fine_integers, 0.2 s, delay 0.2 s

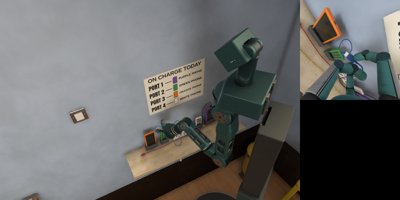R 487 -54 193, 75 -37 -55, -10 -88 46, 26, tips 0 29 106, 17 10 137, -14 8 136. Base. Camera -116 713 1285, 51 -57 -65, -81 -58 -12
48652,-5354,19313,24069,1485,11352,2632,0,2942,10636,1674,967,13684,-1353,781,13567,0,0,0

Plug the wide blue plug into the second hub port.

47337,-11089,18819,20791,4248,10022,1140,0,2905,10595,326,139,12688,-130,125,12678,2,1,0
